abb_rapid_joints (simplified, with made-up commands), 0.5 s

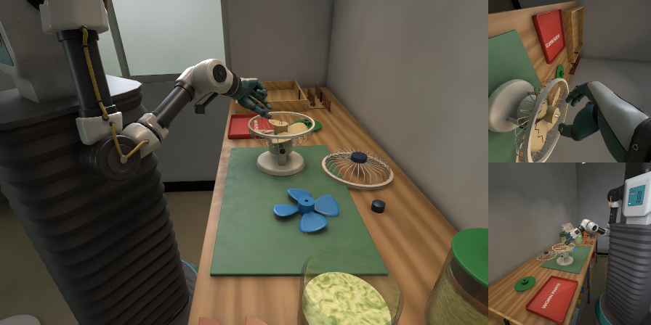R joints -14 9 129 -6 -57 -46, 413 -322 198, 45 -62 -64, 81 59 0, 46, tips 15 17 124, 23 77 125, 6 77 125, -10 40 66, -21 39 59. Torso joints 433. Base. Camera -258 -802 490, 66 57 -49, 63 -77 -5
MoveAbsJ [-13.9,9.4,129.0,-6.4,-57.4,-45.8], v10, fine, tool0;
g_MoveTo 45.8;
Set_thumb [15.2,16.5,124.3];
Set_index [23.4,77.1,125.1];
Set_middle [6.0,77.5,125.2];
Set_ring [-9.6,39.9,65.8];
Set_little [-21.4,38.7,59.3];
Set_torso [433.3];
Set_base [0.0,0.0,0.0];

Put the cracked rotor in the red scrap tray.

MoveAbsJ [-13.6,9.2,128.3,-6.4,-57.1,-45.9], v10, fine, tool0;
g_MoveTo 46.0;
Set_thumb [15.3,16.6,124.3];
Set_index [23.4,78.1,125.1];
Set_ring [-9.7,39.9,65.8];
Set_little [-21.2,38.6,59.2];
Set_base [0.1,0.1,0.0];
